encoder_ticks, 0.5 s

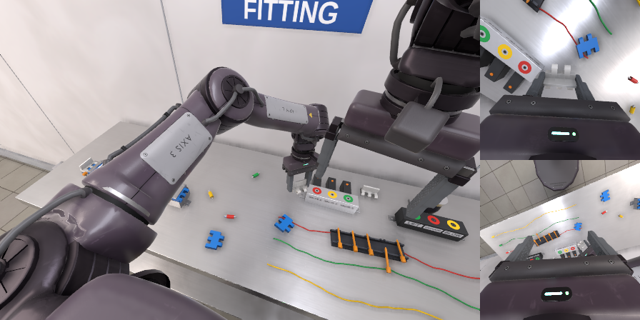R joints 146 11 -102 97 -84 54 174, 375 7 444, 0 0 -100, 0 100 0, 110. L joints 101 9 -139 54 -51 45 -163, 620 141 107, -11 -14 -98, -80 60 0, 56. Torso joints 854. Base. Camera 126 45 669, 60 41 -69, 57 -82 0
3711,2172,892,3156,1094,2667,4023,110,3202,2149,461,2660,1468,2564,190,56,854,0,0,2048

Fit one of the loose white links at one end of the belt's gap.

3712,2172,892,3157,1094,2667,4023,110,3244,2375,560,2850,1356,2410,445,47,853,0,0,2048
